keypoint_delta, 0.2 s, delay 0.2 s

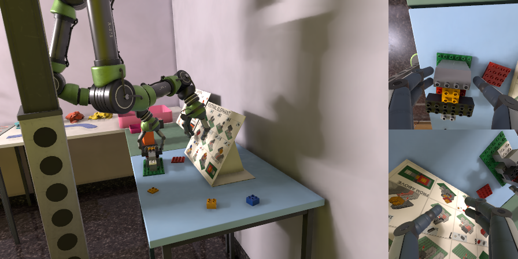R -8 319 1095, -1 97 22, -82 -13 55, 42, tips 0 -30 146, 12 29 147, -12 29 147. L -233 414 1249, -3 100 0, 98 3 17, 74, tips 0 46 146, 12 -45 147, -12 -45 147. Base. Camera 492, -2 26 97, 100 6 0

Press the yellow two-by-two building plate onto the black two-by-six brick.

R500500500504501498497500502t500501500i500500500m500500500 L499458500t500500500i500500500m500500500 B500500500
